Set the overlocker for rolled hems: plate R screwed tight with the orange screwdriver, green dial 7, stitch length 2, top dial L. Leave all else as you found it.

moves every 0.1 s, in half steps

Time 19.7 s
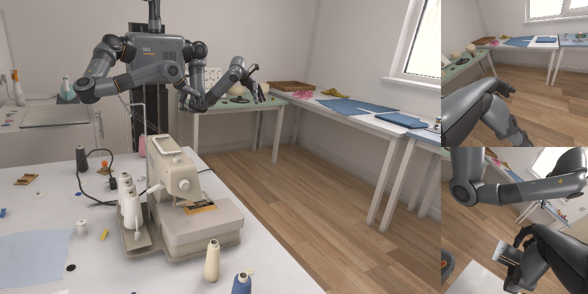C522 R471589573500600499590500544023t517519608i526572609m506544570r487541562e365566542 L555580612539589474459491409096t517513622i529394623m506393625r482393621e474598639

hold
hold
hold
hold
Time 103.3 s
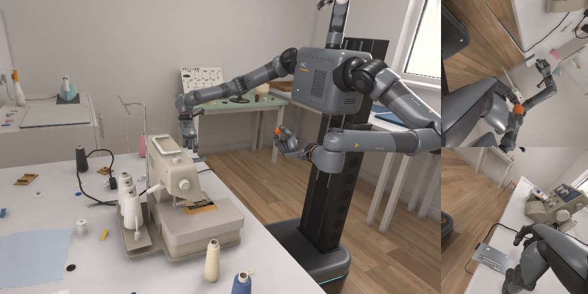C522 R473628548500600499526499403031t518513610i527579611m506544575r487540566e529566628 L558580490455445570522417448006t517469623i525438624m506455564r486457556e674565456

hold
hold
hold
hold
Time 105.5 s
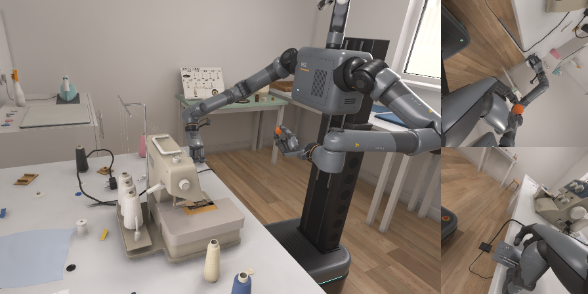C522 R480641549500600499527499404028t517516608i527576609m506544575r487540566e534572630 L558580490456445570522417448006t517469623i525438624m506455564r486457556e674565456

Rt500505499
Rt500504500i500495500
Rt500503500i500495500
Rt499500500i500500501
Rt500502499i500497499m500500499r500500499
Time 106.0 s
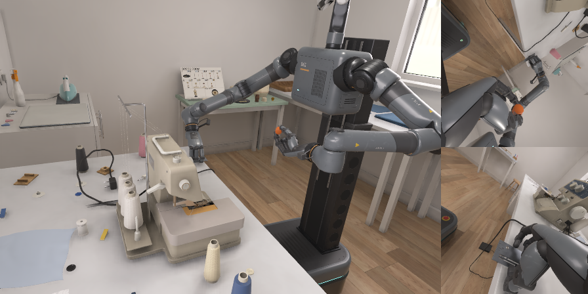C522 R480641549500600499527499404023t517519608i526573609m506544575r487540566e534572630 L558580490456445570522417448006t517469623i525438624m506455564r486457556e674565456

Rt501506498i500494497m500500497r500500497
Rt501509498i499491496
Rm500500497r500500497
R500496500t501510498i499490497m500500497r500500497
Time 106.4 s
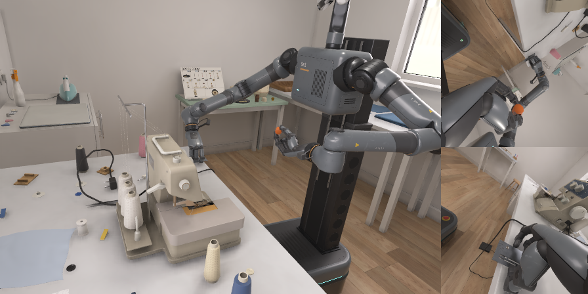C522 R480641550500600499527499404023t517519608i526573609m506544572r487540563e534572630 L558580490456445570522417448006t517469623i525438624m506455564r486457556e674565456

R500490500m500500497r500500497
R500480500m500500497r500500497
R500472500
R500470500i499490496m500500497r500501497
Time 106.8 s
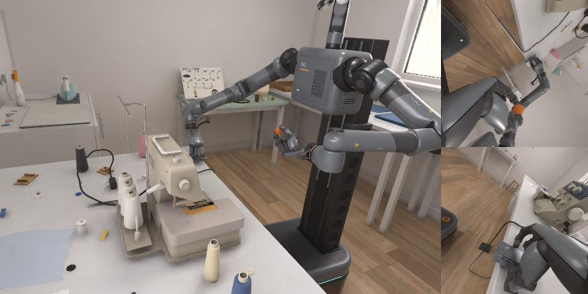C522 R480637550500600499527499404023t517519608i526573609m506544568r487540560e534571632 L558580490456445570522417448006t517469623i525438624m506455564r486457556e674565456

R501472498
R501482498m500500497
Rt502510497m500500497r500501499
hold
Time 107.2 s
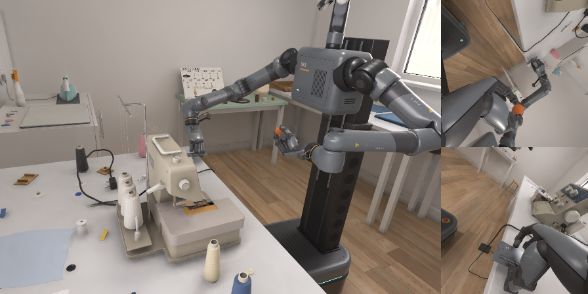C522 R480634549500600499527499404023t517519608i526572609m506544565r487541557e534570633 L558580490456445570522417448006t517469623i525438624m506455564r486457556e674565456

hold
hold
L497500496
L488504483497494501500
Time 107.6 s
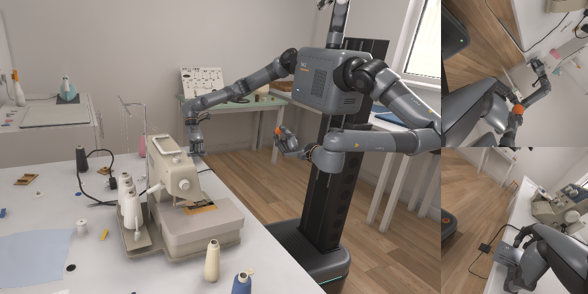C522 R480634549500600499527499404023t517519608i526573609m506544564r487542557e534570633 L558580490455445570522417449006t517469623i525438624m506455564r486457556e674565455

L467510457490482502500
L444514422480472504500
L432516396469468505500e475510488
L437516392460472505500e469512487
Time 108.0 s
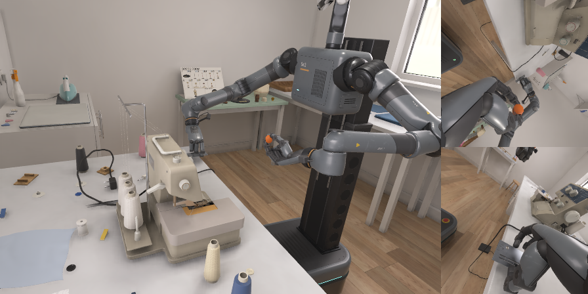C522 R480634549500600499527499404023t517519608i526573609m506544564r487542557e534570633 L546584472444455569533411469006t517469623i525438624m506455564r486457556e670566454

L450516402453484506500e468508484
L464516423443496503500e468502483
L480520446434506504500e475498483
L490522462426512506500e484496488
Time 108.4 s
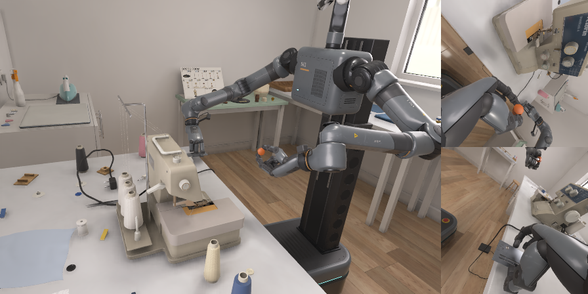C522 R480634549500600499527499404023t517519608i526573609m506544564r487542557e534569633 L539589458445486582537408510006t517469623i525438624m506455564r486457556e663567450

L495522473422512509500t504488496e496494494
L498518481422508509500e510490498
L502512483427506509500e515490501
L502506483435502511500e518492504
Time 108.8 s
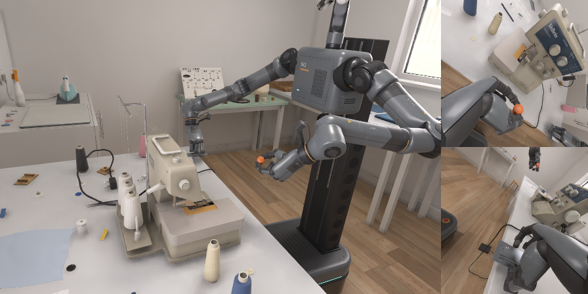C522 R480634549500600499527499404023t517519608i526573609m506544564r487542557e534570633 L539594453449529581545429554006t517469623i525438624m506455564r486457556e664566449

L500500482442500510500e519494507
L499494484447496508500e514496507
L497490483452494508500e513496506
L496486485457494506500e509498504
